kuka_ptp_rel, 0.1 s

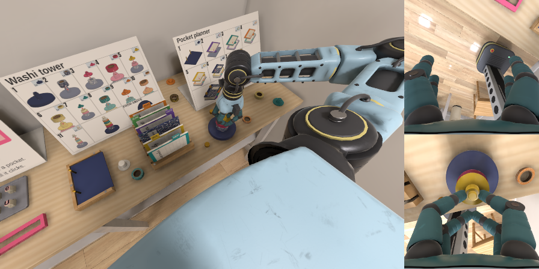R joints 74 97 -86 137 -98 80 -27, 312 -337 91, 1 0 -100, -38 -93 0, 15, tips 19 -14 130, 19 17 131, -19 6 127, -19 -5 127. L joints 111 111 -84 130 -79 115 -50, 267 433 249, -1 0 -100, 34 -94 -1, 112, tips 19 66 131, 19 -66 131, -19 -66 131, -19 66 131. Torso joints 673. Base. Head -40 59. Camera 103 -43 558, 40 -33 -85, -64 -77 0

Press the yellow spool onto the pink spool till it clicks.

R: PTP_REL {A1 -0.06, A2 -0.06, A3 -0.04, A4 -0.03, A5 -0.08, A6 -0.06, A7 0.04}
R: GRIP(0.5)
R: SET_thumb({thumb_x 0.0, thumb_y -11.7, thumb_z 4.4})
R: SET_index({index_x 0.0, index_y 18.5, index_z 8.9})
R: SET_middle({middle_x 0.0, middle_y 8.4, middle_z 5.0})
R: SET_ring({ring_x 0.0, ring_y -9.7, ring_z 5.1})
